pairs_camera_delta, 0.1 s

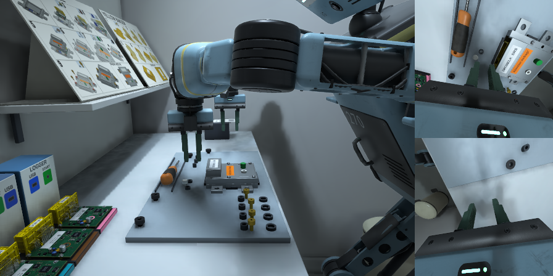R 84 -39 1088, 3 97 23, -100 1 7, 38. L -39 48 759, 4 97 23, 100 -5 4, 21. Base. Camera 308, -4 -97 -23

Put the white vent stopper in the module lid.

R: position x=+0 y=+0 z=+0 rotation rx=+0.0 ry=+0.0 rz=-0.1 | L: position x=-15 y=+9 z=-1 rotation rx=-0.2 ry=+5.4 rz=+1.6 | base forward=+0 left=+0 turn_left=+0.0
